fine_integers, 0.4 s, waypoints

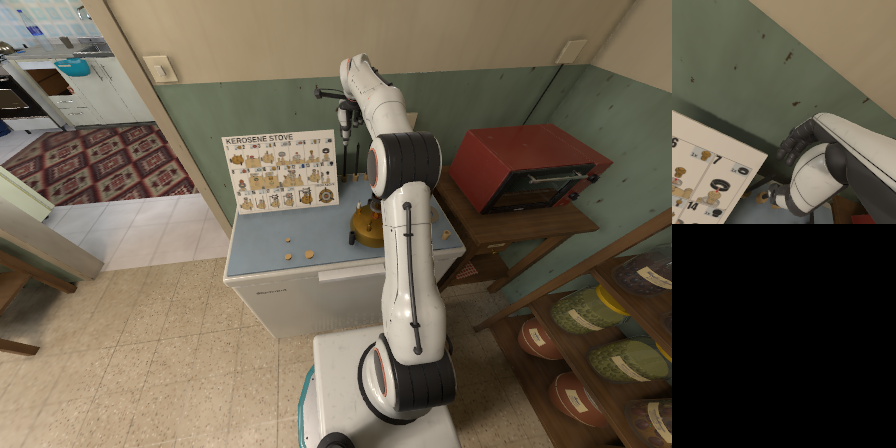R 857 -14 239, 0 0 -100, 99 -17 0, 42, tips 21 35 177, 33 98 178, 9 98 178, -14 57 94, -31 55 85. Base. Head -8 50. Camera 19 145 708, 64 -9 -77, -14 -99 0
85698,-1370,23893,-23976,-20292,-36,4193,2135,3469,17682,3342,9782,17776,899,9802,17755,-1396,5696,9413,-3059,5541,8474,0,0,0,-1411,8720

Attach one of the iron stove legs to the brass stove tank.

85606,-1339,23400,-23995,-20284,-78,4191,2121,3433,17687,3338,9790,17758,897,9856,17780,-1449,5701,9405,-3017,5579,8476,9,-3,0,-1413,8717
